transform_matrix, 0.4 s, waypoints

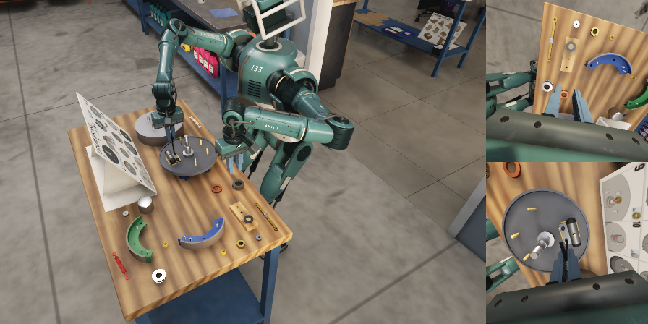R 482 28 142, -1 0 -100, 100 -5 -1, 4. L 384 359 206, -1 -1 -100, 100 1 -1, 22. Base. Camera 767 1065 947, -38 -64 -67, -87 50 1
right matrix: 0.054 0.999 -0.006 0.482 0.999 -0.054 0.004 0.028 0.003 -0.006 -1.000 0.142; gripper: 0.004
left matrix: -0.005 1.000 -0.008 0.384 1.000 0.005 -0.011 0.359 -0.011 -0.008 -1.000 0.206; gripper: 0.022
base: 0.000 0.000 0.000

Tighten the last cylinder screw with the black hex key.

right matrix: -0.718 0.696 -0.001 0.484 0.696 0.718 -0.002 0.029 0.000 -0.002 -1.000 0.145; gripper: 0.000
left matrix: -0.005 1.000 -0.007 0.384 1.000 0.005 -0.011 0.359 -0.011 -0.007 -1.000 0.207
